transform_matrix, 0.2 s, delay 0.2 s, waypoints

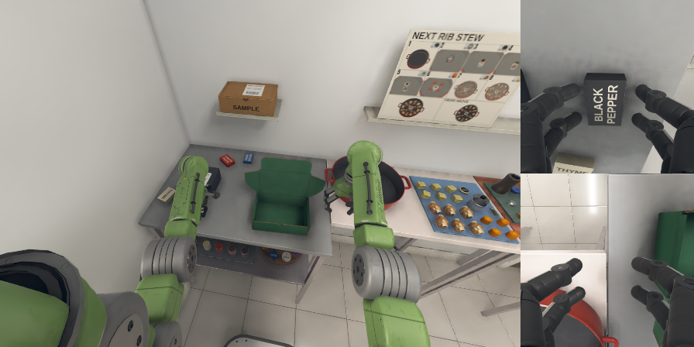R 591 -197 123, 0 1 -100, -3 100 1, 53, tips 18 -34 146, 18 35 147, -18 36 146, -18 -35 146. L 545 360 28, -1 17 -99, -100 -4 0, 60, tips 19 38 147, 18 -38 147, -18 -38 146, -18 38 147. Base. Camera 114 15 752, 68 12 -72, 18 -98 0
right matrix: -1.000 -0.026 -0.002 0.591 -0.026 1.000 0.006 -0.197 0.002 0.006 -1.000 0.123; gripper: 0.053; thumb: 0.018 -0.034 0.146; index: 0.018 0.035 0.147; middle: -0.018 0.036 0.146; ring: -0.018 -0.035 0.146
left matrix: 0.037 -0.999 -0.010 0.545 -0.985 -0.038 0.169 0.360 -0.169 0.004 -0.986 0.028; gripper: 0.060; thumb: 0.019 0.038 0.147; index: 0.018 -0.038 0.147; middle: -0.018 -0.038 0.146; ring: -0.018 0.038 0.147
base: 0.000 0.000 0.000

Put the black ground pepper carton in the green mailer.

right matrix: -1.000 -0.026 0.006 0.591 -0.026 1.000 0.001 -0.197 -0.006 0.001 -1.000 0.123; gripper: 0.054; thumb: 0.018 -0.035 0.146; index: 0.018 0.036 0.147; ring: -0.018 -0.034 0.146
left matrix: 0.025 -1.000 -0.008 0.545 -0.984 -0.026 0.175 0.361 -0.175 0.003 -0.984 0.016; gripper: 0.059; thumb: 0.019 0.037 0.147; index: 0.018 -0.037 0.147; middle: -0.018 -0.037 0.146
